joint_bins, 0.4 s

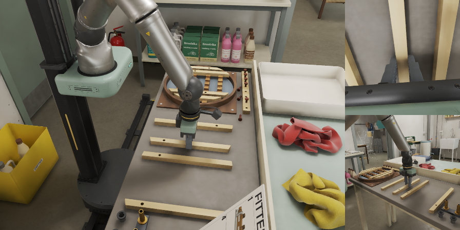R joints 48 47 20 105 -28 32 -10, 466 -272 19, 0 0 -100, 0 -100 0, 20. Torso joints 549. Base. Camera 545 -972 703, -15 77 -62, 98 17 -2

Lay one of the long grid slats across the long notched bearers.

130 121 131 130 131 133 126 0 128 128 128 128
